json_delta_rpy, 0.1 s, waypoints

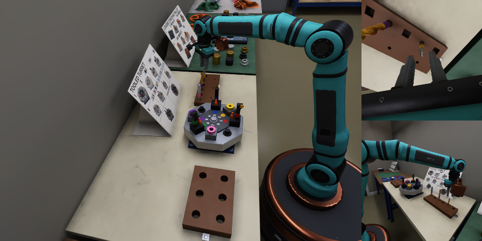R 683 -396 922, 0 0 -100, 68 -73 0, 27. Camera 557 710 1573, 19 -70 -69, -98 -19 -7

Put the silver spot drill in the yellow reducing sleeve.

{"arm": {"position": {"x": -0.2, "y": -0.5, "z": -30.0}, "rotation": {"roll": -0.1, "pitch": -0.1, "yaw": 0.1}}}
